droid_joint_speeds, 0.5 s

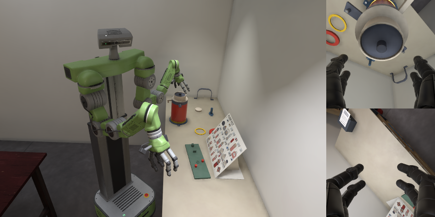R joints 3 21 80 35 121 146 -58, 640 -223 427, 40 -2 -91, -91 7 -41, 64, tips 19 -40 146, 18 40 146, -18 40 146, -18 -40 146. L joints 98 -11 83 63 131 147 14, 53 674 329, 11 39 -91, -97 25 -1, 126, tips 19 72 147, 18 -72 147, -18 -72 147, -18 72 147. Torso joints 726. Base. Camera 1053 -722 1086, -57 66 -49, 75 67 2

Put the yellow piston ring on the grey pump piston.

[0.00, 0.00, 0.00, 0.00, 0.00, 0.00, 0.00, 0.49, 0.000, 0.000, 0.000, 0.000, 0.000, 0.000, 0.000, 0.000, 0.000, 0.000, 0.000, 0.000, -0.08, 0.04, 0.09, -0.12, -0.11, 0.09, -0.02, 0.08, 0.000, -0.024, 0.000, 0.000, 0.016, 0.001, 0.000, 0.018, 0.001, 0.000, -0.018, 0.000, 0.000, 0.000, 0.000, 0.000]
